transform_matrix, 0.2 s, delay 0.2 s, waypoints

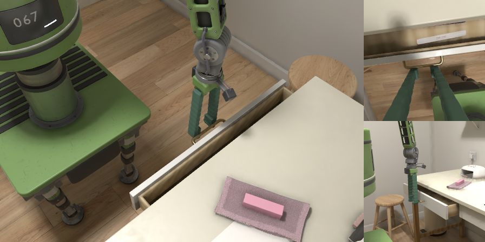R 522 276 34, -2 -1 -100, 1 -100 1, 44. Camera 945 -190 856, -46 41 -79, 66 75 1
matrix: 1.000 0.006 -0.020 0.522 0.006 -1.000 -0.009 0.276 -0.020 0.008 -1.000 0.034; gripper: 0.044

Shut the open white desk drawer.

matrix: 1.000 0.000 -0.009 0.592 0.001 -1.000 0.007 0.278 -0.009 -0.007 -1.000 0.036
